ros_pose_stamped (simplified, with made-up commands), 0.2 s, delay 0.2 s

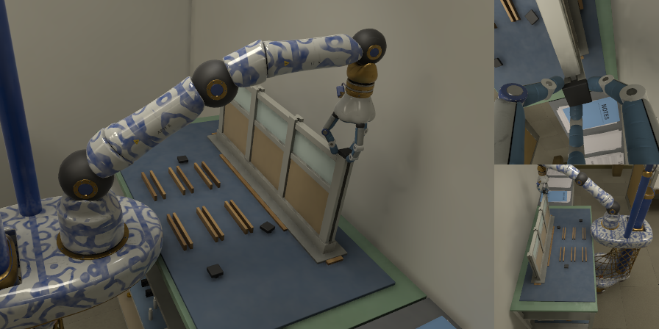R 626 -161 320, 4 0 -100, 70 -72 3, 33, tips 0 -26 146, 20 11 146, -21 12 146. Base. Camera -46 -853 818, 43 74 -51, 89 -46 9
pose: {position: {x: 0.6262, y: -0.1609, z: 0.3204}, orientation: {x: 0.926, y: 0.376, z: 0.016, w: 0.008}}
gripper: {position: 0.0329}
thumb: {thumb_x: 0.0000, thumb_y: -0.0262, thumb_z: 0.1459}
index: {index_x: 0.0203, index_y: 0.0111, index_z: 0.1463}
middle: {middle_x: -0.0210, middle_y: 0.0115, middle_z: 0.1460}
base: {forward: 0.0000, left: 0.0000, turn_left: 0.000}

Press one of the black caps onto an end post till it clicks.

pose: {position: {x: 0.6259, y: -0.1610, z: 0.3197}, orientation: {x: 0.926, y: 0.376, z: 0.017, w: 0.009}}
gripper: {position: 0.0352}
thumb: {thumb_x: 0.0000, thumb_y: -0.0273, thumb_z: 0.1459}
index: {index_x: 0.0217, index_y: 0.0122, index_z: 0.1465}
middle: {middle_x: -0.0222, middle_y: 0.0126, middle_z: 0.1462}
base: {forward: 0.0000, left: -0.0001, turn_left: 0.000}
